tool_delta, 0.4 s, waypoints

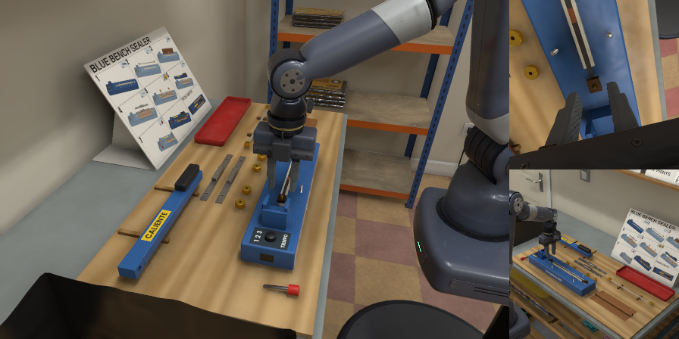R 64 434 625, 1 100 0, 97 -1 -24, 31. Base. Camera 1408, 1 54 84, 100 -2 0

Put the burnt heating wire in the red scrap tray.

R500501528500500500500 B500500500
